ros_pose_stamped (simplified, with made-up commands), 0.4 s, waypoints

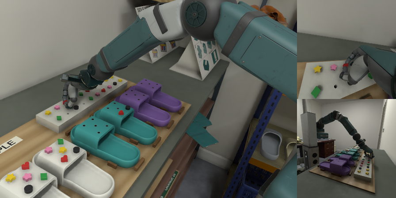R 141 -742 32, 30 -12 -95, -32 -95 2, 5, tips 18 31 106, 18 58 108, 7 43 74. Base. Camera 496 -75 518, -66 -57 -50, -71 68 16
pose: {position: {x: 0.1411, y: -0.7424, z: 0.0322}, orientation: {x: 0.974, y: -0.157, z: 0.158, w: 0.034}}
gripper: {position: 0.0046}
thumb: {thumb_x: 0.0177, thumb_y: 0.0311, thumb_z: 0.1059}
index: {index_x: 0.0183, index_y: 0.0582, index_z: 0.1078}
middle: {middle_x: 0.0066, middle_y: 0.0432, middle_z: 0.0736}
base: {forward: 0.0000, left: 0.0000, turn_left: 0.000}

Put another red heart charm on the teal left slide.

pose: {position: {x: 0.1407, y: -0.7414, z: 0.0408}, orientation: {x: 0.974, y: -0.156, z: 0.159, w: 0.034}}
gripper: {position: 0.0005}
thumb: {thumb_x: 0.0178, thumb_y: 0.0341, thumb_z: 0.1049}
index: {index_x: 0.0193, index_y: 0.0540, index_z: 0.1059}
middle: {middle_x: 0.0066, middle_y: 0.0433, middle_z: 0.0683}
